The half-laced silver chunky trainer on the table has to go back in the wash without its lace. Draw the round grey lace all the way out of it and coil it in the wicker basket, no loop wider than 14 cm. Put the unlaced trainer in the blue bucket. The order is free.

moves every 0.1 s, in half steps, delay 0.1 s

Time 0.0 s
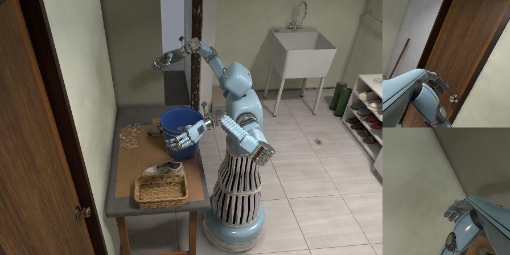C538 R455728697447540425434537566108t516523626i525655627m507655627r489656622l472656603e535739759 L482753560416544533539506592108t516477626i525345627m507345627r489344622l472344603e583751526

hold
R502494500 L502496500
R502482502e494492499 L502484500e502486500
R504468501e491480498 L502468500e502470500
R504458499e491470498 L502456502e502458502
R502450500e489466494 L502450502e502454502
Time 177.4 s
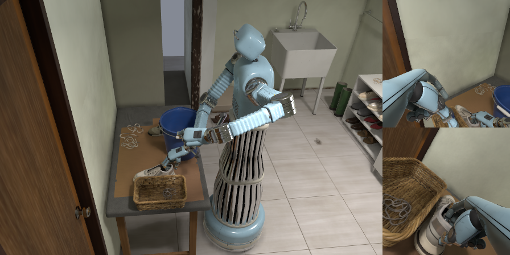C538 R477849601509600501401509489016t516576627i526609627m507608627r491563572l479561563e529777676 L503738536518581556597493479030t517449628i516373627m507431582r491437571l479439563e597688530

Rt500499500
Rt500502499
Rt500506498i500497499m500497499r500500498l501500498
Rt501513496i499493499m500493498r500499496l501500496
Rt501515494i499490498m499490497
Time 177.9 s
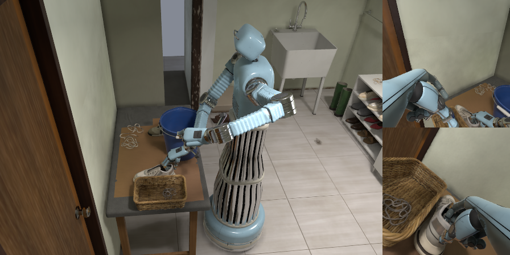C538 R477849601509600501401509489010t517581626i526608627m507607627r491563571l480561562e529777676 L503738536518581556597493479030t517449628i516373627m507431582r491437571l479439563e597688530

Rr500500496l501500496
Rt501513494i499492498m499491498r500500496l501500497
Rt501514494r499500496l501500497
Ri499492498m500490497r499500496l500500497
Rr499500496l500500497
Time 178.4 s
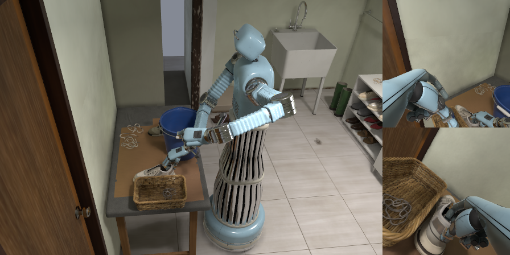C538 R477849601509600501401509489006t516584625i525606627m506606627r491562565l480561556e529777676 L503738536518581556597493479030t517449628i516373627m507431582r491437571l479439563e597688530

R498490502502500498500t502514493i499491498r500500496l500500497
R495476503501502494500t502515493l500500497
R495464505500502490500r500501498l500501497
R495458507500502488500
R495454507502504489500m499489497r499502499
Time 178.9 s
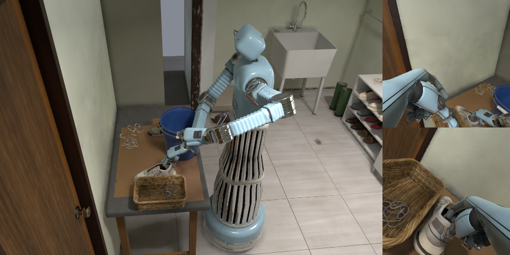C538 R476844602515599501402515491005t516585624i525606627m507606627r491562560l478562552e526776678 L503738536518581556597493479030t517449628i516373627m507431582r491437571l479439563e597688530

R495450505502504489500
R495448505500502492500e477482509
R495444505t502513494i499490497m499488495r499502499e478482511
R495438505500500498500e480482510
R497432505500500498500e479480508
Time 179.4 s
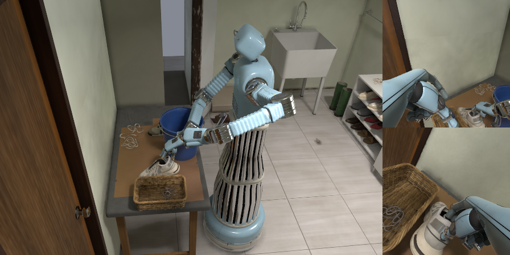C538 R475830603522597501403522493005t516586624i525607628m507607628r490564559l478562551e521771680 L503738536518581556597493479030t517449628i516373627m507431582r491437571l479439563e597688530

R495434507502500498500
R497442505
R498460502500500500500
R498482502
hold
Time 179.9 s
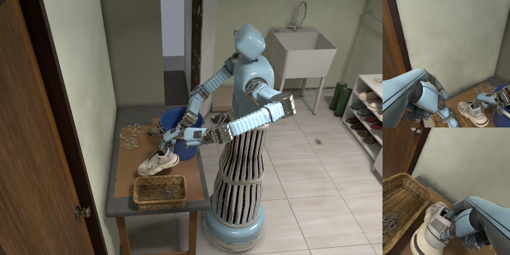C538 R474815604525597502403525493005t516586624i525607628m507607628r490564558l478562551e517767681 L503738536518581556597493479030t517449628i516373627m507431582r491437571l479439563e597688530

hold
hold
Rt502511495m499487495r500501499
R502494500
R500478502500498502500
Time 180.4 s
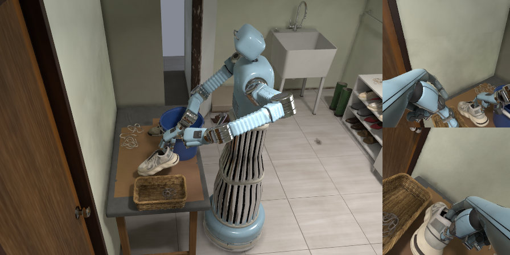C538 R474815604525597502403525493005t516586624i525607628m507607628r490565558l478562551e517767681 L503738536518581556597493479030t517449628i516373627m507431582r491437571l479439563e597688530

R501458504500494502500
R500436508500490502500
R500420508500488502500e470466514
R500408508500488502500e455438519
R500402508502486500500e447418521
